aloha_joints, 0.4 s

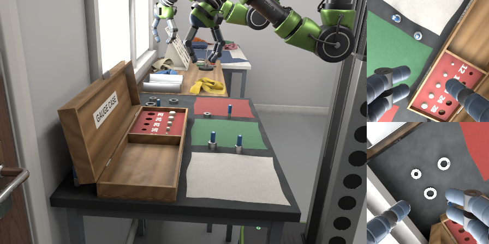R joints -7 22 94 -17 -80 -155, 652 -189 283, 0 0 -100, -94 34 0, 40, tips 0 -29 146, 12 28 146, -12 28 146. L joints 1 -8 134 -18 -90 -157, 430 257 294, -1 0 -100, 87 50 0, 39, tips 0 29 146, 12 -28 147, -12 -28 147. Torso joints 843. Base. Camera 333 1217 464, 14 -92 -36, -99 -17 3
[0.023, -0.145, 2.343, -0.311, -1.564, -2.741, 0.31, 0.000, 0.029, 0.146, 0.012, -0.028, 0.147, -0.012, -0.028, 0.147, -0.122, 0.393, 1.635, -0.302, -1.390, -2.713, 0.32, 0.000, -0.029, 0.146, 0.012, 0.028, 0.146, -0.012, 0.028, 0.146, 0.843, 0.000, 0.000, 0.000]

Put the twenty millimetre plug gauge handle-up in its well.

[-0.014, -0.129, 2.327, -0.338, -1.577, -2.718, 0.31, 0.000, 0.029, 0.146, 0.012, -0.028, 0.147, -0.012, -0.028, 0.147, -0.100, 0.402, 1.608, -0.284, -1.372, -2.725, 0.32, 0.000, -0.029, 0.146, 0.012, 0.028, 0.147, -0.012, 0.028, 0.147, 0.843, -0.043, 0.067, 0.099]
